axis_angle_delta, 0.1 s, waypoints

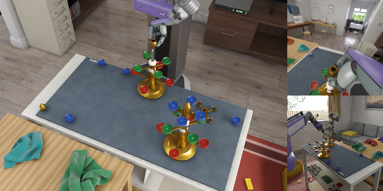R 518 258 327, 50 4 -87, 8 -100 0, 11, tips 15 23 122, 15 65 123, 7 33 70, -8 28 65, -17 31 57. Base. Camera 1427 774 1163, -56 -35 -76, -53 85 0

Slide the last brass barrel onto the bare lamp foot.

position: 0.0 -0.3 -1.1; gripper: 0.0; thumb: 0.2 1.8 -0.5; index: 0.3 -1.8 -0.4; middle: 0.0 0.0 0.0; ring: 0.0 0.0 -0.1; little: 0.1 0.0 0.1
base: 0.0 -0.1 0.0
